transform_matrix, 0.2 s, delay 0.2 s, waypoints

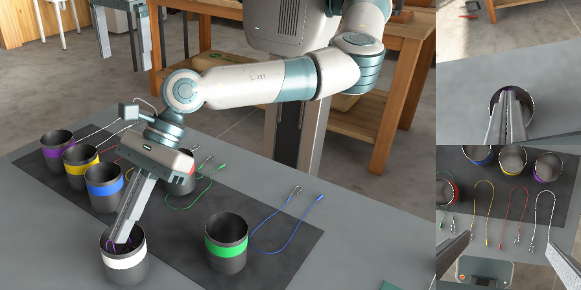R 639 -123 250, 0 0 -100, 0 -100 0, 128. L 937 164 95, 64 -3 -77, -4 -100 0, 0. Camera 1197 555 555, -68 -50 -54, -59 81 0
right matrix: 1.000 0.000 -0.002 0.639 0.000 -1.000 -0.001 -0.123 -0.002 0.001 -1.000 0.250; gripper: 0.128
left matrix: 0.765 -0.035 0.643 0.937 -0.024 -0.999 -0.026 0.164 0.643 0.004 -0.766 0.095; gripper: 0.000

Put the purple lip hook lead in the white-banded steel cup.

right matrix: 1.000 0.000 -0.001 0.639 0.000 -1.000 -0.001 -0.123 -0.001 0.001 -1.000 0.250
left matrix: 0.764 -0.035 0.645 0.939 -0.024 -0.999 -0.025 0.164 0.645 0.003 -0.764 0.092
